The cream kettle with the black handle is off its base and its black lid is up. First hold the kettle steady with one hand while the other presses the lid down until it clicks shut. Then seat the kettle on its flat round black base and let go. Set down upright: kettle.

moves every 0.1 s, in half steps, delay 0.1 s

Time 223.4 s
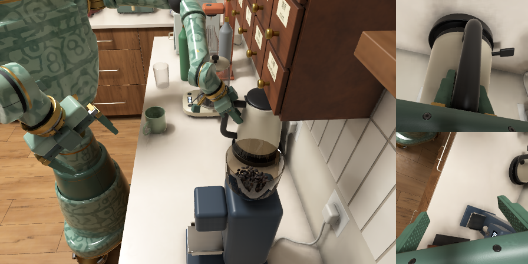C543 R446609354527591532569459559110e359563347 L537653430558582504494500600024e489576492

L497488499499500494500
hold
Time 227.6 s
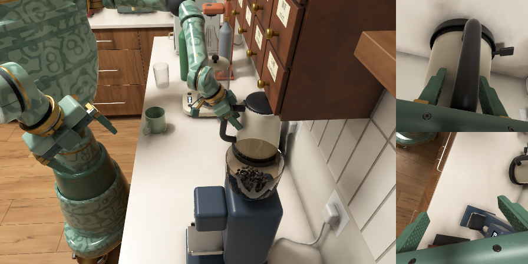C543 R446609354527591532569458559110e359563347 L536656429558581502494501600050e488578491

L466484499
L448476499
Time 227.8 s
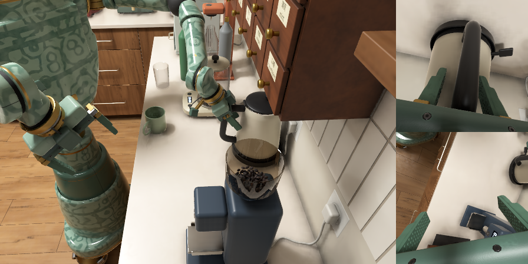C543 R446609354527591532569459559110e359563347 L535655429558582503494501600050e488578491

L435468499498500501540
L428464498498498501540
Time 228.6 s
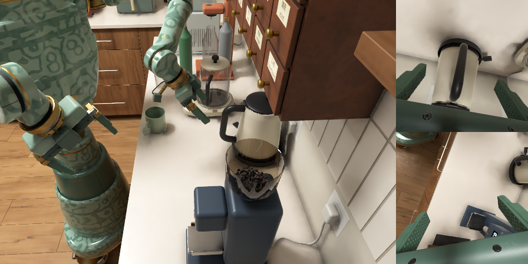C543 R446609354527591532569458559110e359563347 L506640428558582502495501600110e488564491

hold
hold
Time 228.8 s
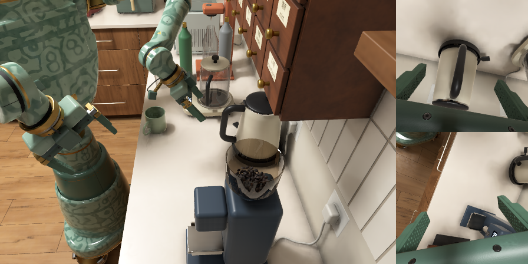C543 R446609354527591532569458559110e359563347 L504638428558582502495501600110e488563491

hold
hold
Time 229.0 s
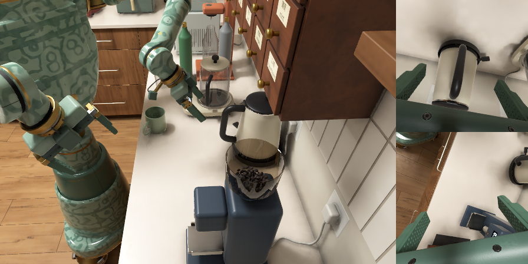C543 R446609354527591532569459559110e359563347 L505639428558582502494501600110e488563491

L498500501
L498502501
hold
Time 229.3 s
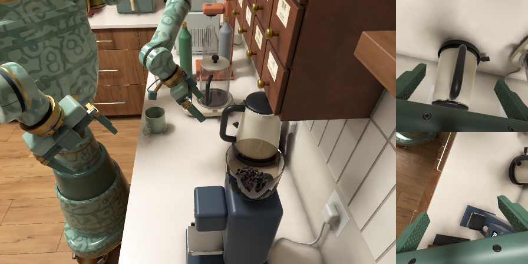C543 R446609354527591532569458559110e359563347 L504639428557582502494501600110e488563490

hold
hold
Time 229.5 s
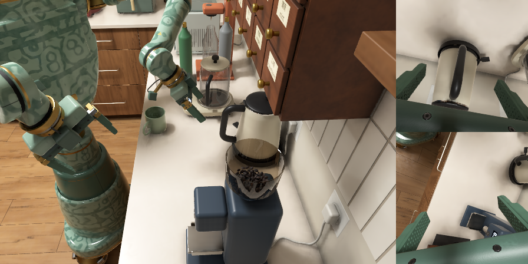C543 R446609354527591532569458559110e359563347 L504639428557582502494501600110e488564490

hold
hold
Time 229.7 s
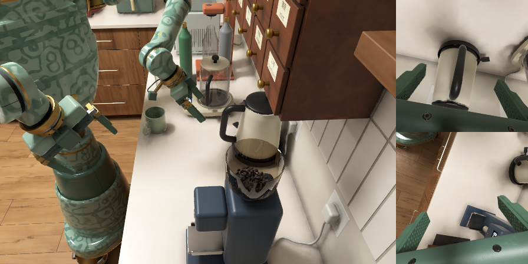C543 R446609354527591532569458559110e359563347 L504639428557582502494501600110e488564490

hold
hold
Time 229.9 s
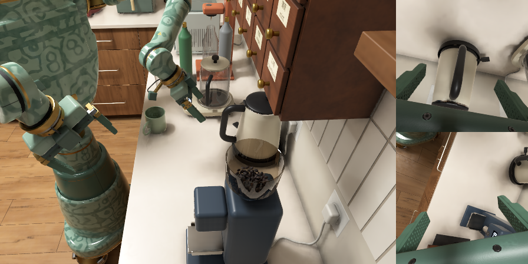C543 R446609354527591532569458559110e359563347 L504639428557582502494501600110e488564490

hold
hold
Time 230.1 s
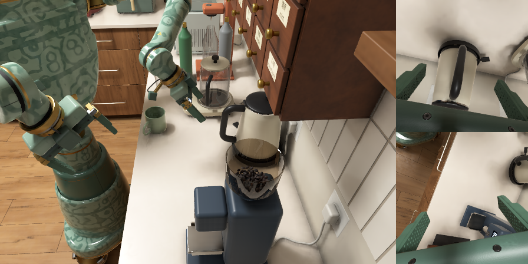C543 R446609354527591532569458559110e359563347 L504639428557582502494501600110e488564490

done
